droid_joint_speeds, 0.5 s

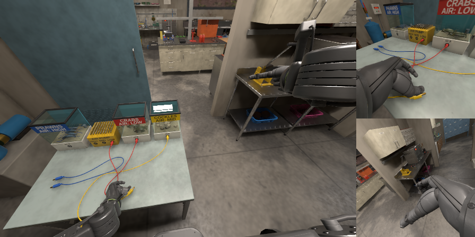R joints 11 128 14 142 -114 73 -5, 445 -319 530, 87 16 -47, 13 -99 -10, 81, tips 13 -10 103, 18 89 104, 3 90 105, -11 90 102, -24 88 86. L joints -4 56 -53 132 -22 -75 142, 359 208 69, 46 -38 -80, -59 -81 4, 15, tips 12 -20 104, 13 -59 105, 5 -36 62, -9 -34 56, -18 -33 50. Torso joints 858. Base. Camera 134 -11 683, 72 -10 -68, -13 -99 0

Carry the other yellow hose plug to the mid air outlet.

[-0.01, 0.00, 0.00, 0.00, 0.00, 0.00, 0.00, 0.00, 0.000, 0.000, 0.000, 0.000, 0.000, 0.000, 0.000, 0.000, 0.000, 0.000, 0.000, 0.000, 0.000, 0.000, 0.000, -0.23, -0.16, 0.11, -0.11, -0.28, 0.11, -0.13, 0.81, 0.000, 0.000, 0.000, 0.000, 0.000, 0.000, 0.000, 0.000, 0.000, 0.000, 0.000, 0.000, 0.000, 0.000, 0.000, 0.001, 0.000, 0.000, 0.000]
